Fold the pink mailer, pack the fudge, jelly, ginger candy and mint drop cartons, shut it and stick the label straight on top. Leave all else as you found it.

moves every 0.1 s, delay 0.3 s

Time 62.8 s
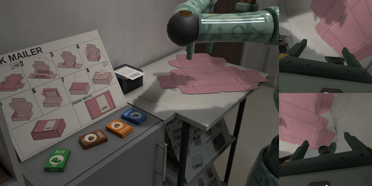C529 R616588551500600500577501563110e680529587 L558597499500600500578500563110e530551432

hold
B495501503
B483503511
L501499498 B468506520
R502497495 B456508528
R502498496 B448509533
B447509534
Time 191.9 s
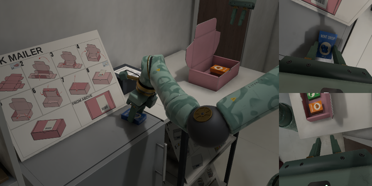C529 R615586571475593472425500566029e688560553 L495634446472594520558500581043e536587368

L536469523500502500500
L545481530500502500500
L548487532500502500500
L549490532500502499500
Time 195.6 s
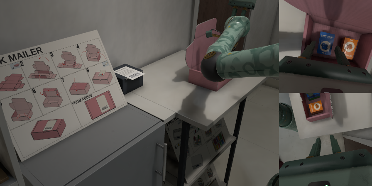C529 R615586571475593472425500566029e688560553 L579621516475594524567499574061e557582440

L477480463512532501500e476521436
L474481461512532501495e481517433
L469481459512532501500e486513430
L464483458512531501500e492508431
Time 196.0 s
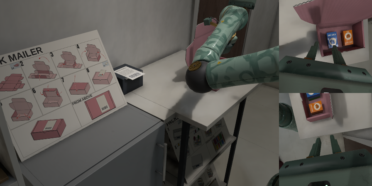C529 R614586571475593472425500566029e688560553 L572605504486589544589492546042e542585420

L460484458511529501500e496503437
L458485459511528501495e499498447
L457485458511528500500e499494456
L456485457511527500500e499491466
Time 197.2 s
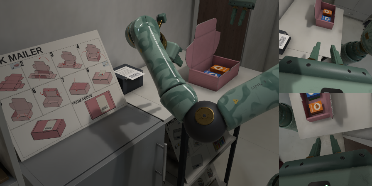C529 R614586571475593472425500566029e688560553 L529586457551563558575500434032e534585369

hold
B500499500
B497494500
B491485500
B486475501
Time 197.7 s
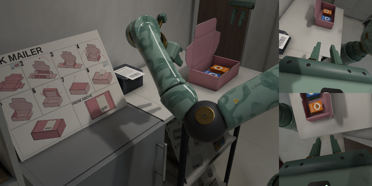C529 R615586571475593472425500566029e688560553 L530586457551563558575500434030e534585369

B482468501
B479463501
B478460501
B478460502
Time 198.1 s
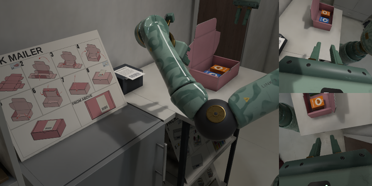C529 R623586574475593472425500566029e694560555 L538586460551563558575500434030e541585372

B480464501
B483469501
B488478501
B493488500
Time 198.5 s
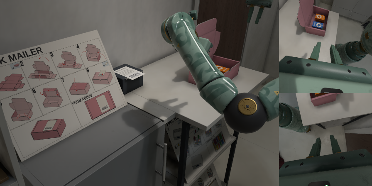C529 R640586580475593472425500566029e711560561 L556586466551563558576500434030e559585377

hold
hold
hold
hold
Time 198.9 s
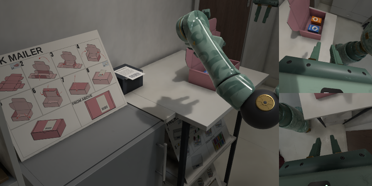C529 R649586583475593472425500566029e721560565 L564586468551563559576500435030e569585381

hold
hold
R497499498 L499500501
R483499494 L494502510
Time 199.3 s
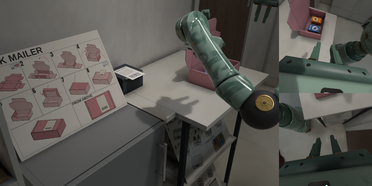C529 R648586583475593472424500566029e722560565 L564586468551563559576500434030e569585381

R467498489 L487504520
R459498486 L483505526
R458498486 L483505526500500500500
R458498486 L484504526
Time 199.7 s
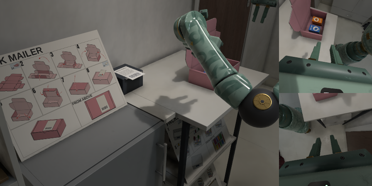C529 R643586581475593472424500565029e719560565 L562587471551563559576500434030e569585383

R459498485500500500500 L484505526
R458498485 L483505526
R458498486 L483505526
R458497486 L483505526
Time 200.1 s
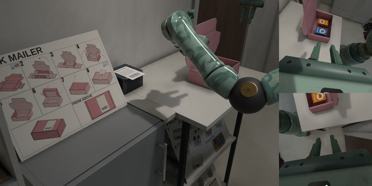C529 R625585575476593471424501565029e703559564 L555589482552563558575499434030e567583396

R459497486 L483505526
R458497486500501500500 L483505526500499500500
R461498487 L484504524
R476499491 L490502515
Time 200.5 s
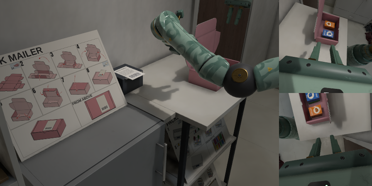C529 R610585570477593471424501565029e686557559 L548591492552563558575499434030e566580409

hold
R500499500
hold
hold
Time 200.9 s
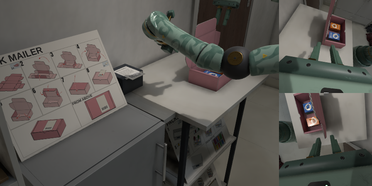C529 R594584564477593471425502566029e671552550 L542593502552562558575498434030e567573423

L500500500
hold
R501498500
R501498500
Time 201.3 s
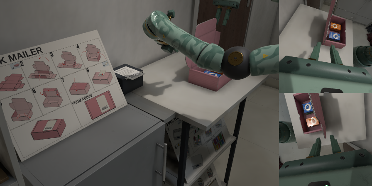C529 R594584565477593471425502566029e671552550 L542593502552563558575499434030e567573422

hold
hold
R500513493501500501500 L510508510501501501500
R498526487502499502495 L520517520501501502494
R496530488 L521520522
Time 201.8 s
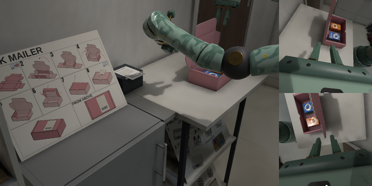C529 R595584565477593471425501566029e671552550 L542593502552563558575499434030e567573423

R494525491500500501487 L516517517501500501489
R495518493 L511513511
R497511495 L507507507
L503503503
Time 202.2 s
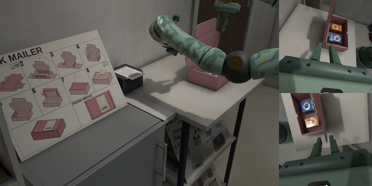C529 R594593561475593473424499565024e673559551 L548599508551563558575500434024e570577425

R500501499
hold
R500499499500500500486 L501499499500500500486
hold
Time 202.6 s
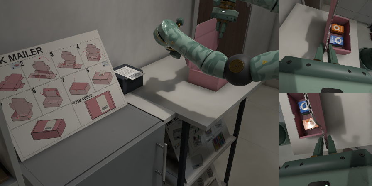C529 R592598559475593472424499566014e673562551 L551603512551563559575501434014e572580427

R501499500
hold
hold
hold
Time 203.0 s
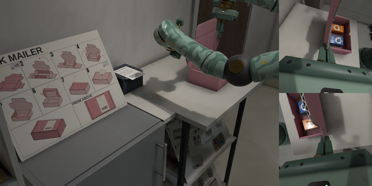C529 R592598559475593472424499566002e673562550 L551603512551563559575501434002e572580426

hold
R502499498500509501500 L502499498500491500500
R504499495500518501500 L504500497500481500500
R506499492500526501500 L508500495500473499500e507536462
R506500491499532501500 L510500495500468499500
R505500489500536501500 L512501496500465500500
R505500488500537502500 L514501497501464500500
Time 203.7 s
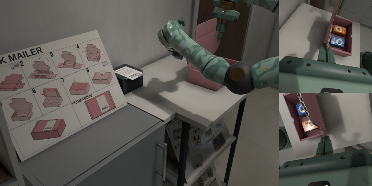C529 R592598559471593476434499575002e677564553 L552603511542563565583502445002e572586420

R504500487501537503500 L515502499501464500500e518525487
R502501487501537504500 L515502501502464501500e523526502
R501501486501536505500 L515503503503464501500e530527515
R500502486501536506500 L515503504505465501500e537528525
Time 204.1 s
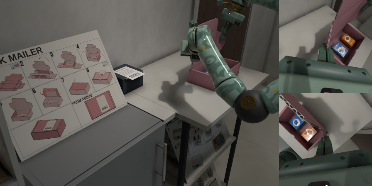C529 R595598555462592494479498598002e686566557 L556603509504562579600502493002e577599404

R499502486501534507500 L514503505506467502500e542526530
R498503487502531508500 L514504505507469502500e542521531
R498503487502526509500 L512504505508474502500
R499504488503521510500 L511504503509481503500
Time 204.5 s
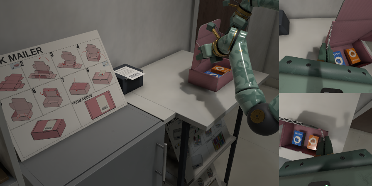C529 R596599550459589518535497594002e687565558 L561604509459556572588503548002e590611409

R501506489505512510500 L511506501509490506500
R504508490508504512500 L510507499510496509500
R506509490510500512500 L510508498510501512500
R506510490511499512500 L510509497510502512500
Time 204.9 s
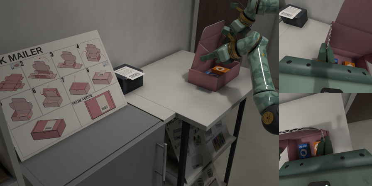C529 R596600545459583539570501571002e683565556 L564605510429545555561499579002e606619419

R505510491510497511500 L508509498509503512500e493501477
R504509493508496509500 L507507500506504510500
R501505495504497504500 L506505501
R499503496501498501500 L505503502500503501500
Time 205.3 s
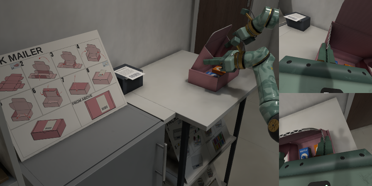C529 R598603543448568552573504568002e686571556 L567608508421523556557495582002e607622410

L504501503499502500500
hold
hold
R499502497500498499522
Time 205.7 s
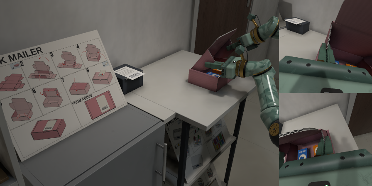C529 R600605542442559557572505569002e689575556 L568609507420512559559495581002e606622405

R502500496
R513488490 L501501501
R524477484500497499500
R526475493502488492500
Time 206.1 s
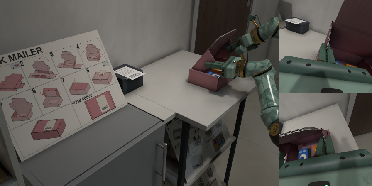C529 R600606541442559556572505570023e689575556 L569609508420512559559495580002e606622405

R524479507504478484500
R522481516505473479500
R520481517506472479504
R514479516506472479500
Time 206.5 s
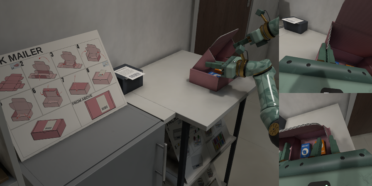C529 R608599537440561552566501575024e693572559 L569609508422512561561494579002e605621405

R507477514505471479507
R498474510505471479500
R491471507505472480510
R483470504505472479500
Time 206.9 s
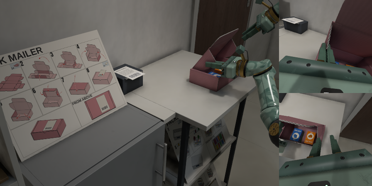C529 R615592542442573536534482592028e707560565 L569609508421512561560494579002e605621405

R476470500505472479510
R467476492505473480500
R459483485505474481507
R453494477505477484500
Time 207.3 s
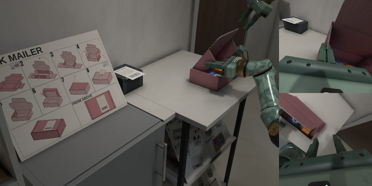C529 R613581546455587519486472595045e701549564 L569609508421512561560494579002e605621405

R449503471504480487504
R451514466504485490500
R457520467503491494500
R474515478502496498500
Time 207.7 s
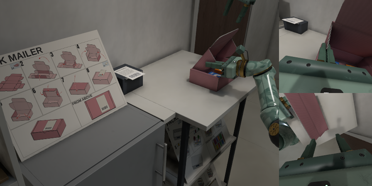C529 R596572540478597511439478576062e676539552 L569609508421512561560495579002e605621405

R491506492501499500500
hold
hold
hold
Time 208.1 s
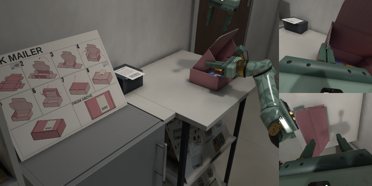C529 R579578527488599511426484565066e656540534 L569609508422512561561495579002e605621405

hold
R500501500
R499501500
hold
hold
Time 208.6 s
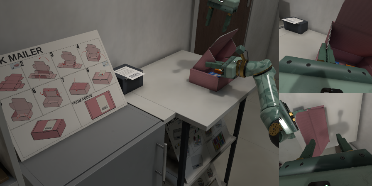C529 R579578527487599511426483565066e656540534 L569609508421512561560494579002e605621405

hold
R508505495500502500500
R515511490500504500494
R516515488499503499500
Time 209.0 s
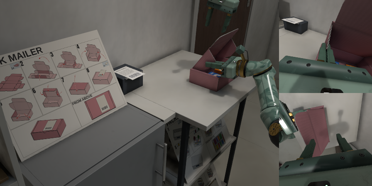C529 R578578527487599511426483565066e655540534 L569609508421512561560495579002e605621405

R513516489499501498496
R509519492498500497500
R506522495497500497500
R505523496496500496497
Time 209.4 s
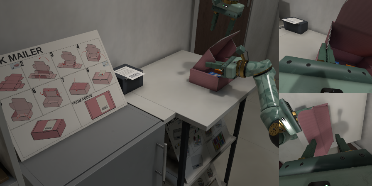C529 R583583524488599511428483568056e658542538 L569610508421511561561494579002e605621405

R504522497497500496492
R502519499497500496500
R500515501497500496497
R498513502497500496500
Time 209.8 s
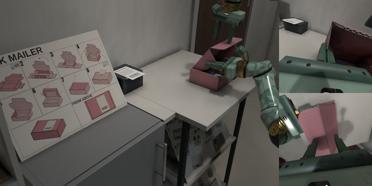C529 R586591521493599507428490568048e659546539 L569610508421511561560495579002e605621405

R497512503497500497493
R498509503498499498500
R498508503499500498495
R498507503
